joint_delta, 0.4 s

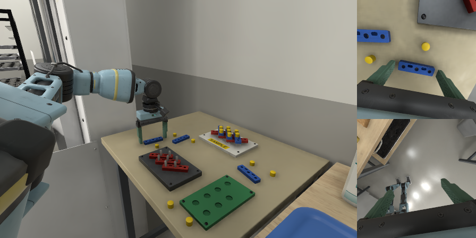R joints 11 126 38 100 -52 100 -150, 415 -379 296, 0 0 -100, 0 -100 0, 110. L joints 93 115 -81 86 101 -79 -91, 211 739 19, -1 0 -100, -88 -48 1, 96. Torso joints 405. Base. Camera 317 -4 388, 0 93 -36, 100 -1 -2

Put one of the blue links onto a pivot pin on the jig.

L499499493502500509501445
